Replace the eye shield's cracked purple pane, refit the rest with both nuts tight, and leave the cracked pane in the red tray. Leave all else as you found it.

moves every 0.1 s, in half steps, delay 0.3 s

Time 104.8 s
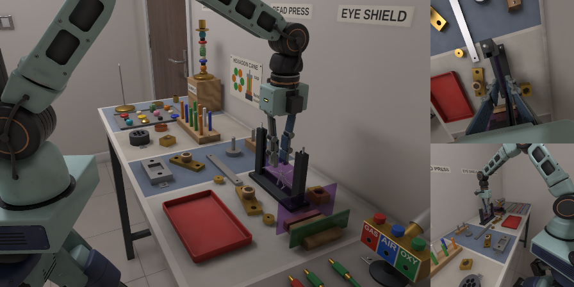C524 R538590429500600500590500543014e461484405

hold
hold
R500482500
R500462500
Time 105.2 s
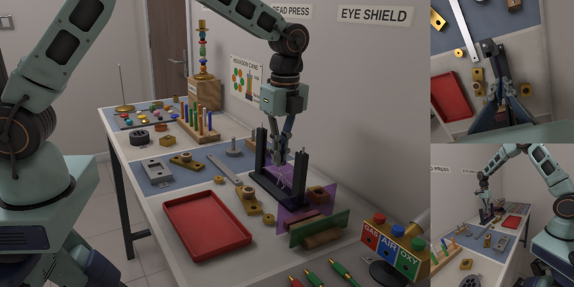C524 R538590429500600500590500543003e461484405

R500436500
R500416500
R500402500
R500398500
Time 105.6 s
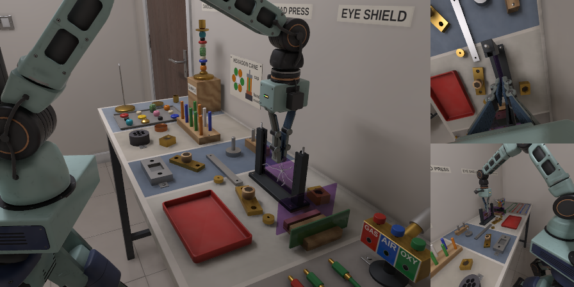C524 R538586429500600500590500543003e460483405

R500400500
R500404500
R500414500
R495432496499500502500
